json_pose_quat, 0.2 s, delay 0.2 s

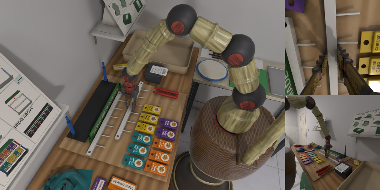R 585 -66 813, 0 0 -100, -100 2 0, 24. Base. Camera 321 667 1832, 16 -63 -76, -96 -28 2
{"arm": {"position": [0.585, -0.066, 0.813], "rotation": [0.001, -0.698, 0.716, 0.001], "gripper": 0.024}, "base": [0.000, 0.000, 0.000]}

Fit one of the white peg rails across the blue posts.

{"arm": {"position": [0.585, -0.066, 0.822], "gripper": 0.000}}
